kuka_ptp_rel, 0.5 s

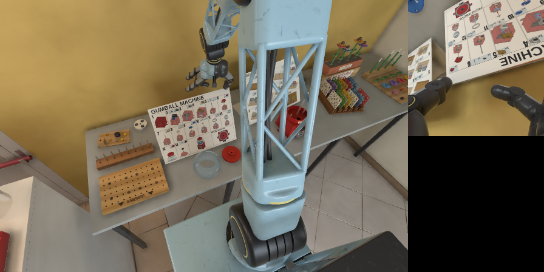R joints 5 19 -7 115 -8 29 -69, 682 -154 323, 26 -17 -95, 45 89 -3, 62, tips 0 -52 176, 30 121 160, 0 33 162, -30 124 157. Torso joints 626. Base. Camera 8 175 920, 56 -23 -80, -38 -93 0

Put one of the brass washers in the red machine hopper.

PTP_REL {A1 -6.44, A2 5.73, A3 5.40, A4 -9.73, A5 -0.27, A6 8.48, A7 1.34}
GRIP(29.4)
SET_thumb({thumb_x 0.0, thumb_y 17.6, thumb_z -16.8})
SET_middle({middle_x 0.0, middle_y -9.4, middle_z 0.1})
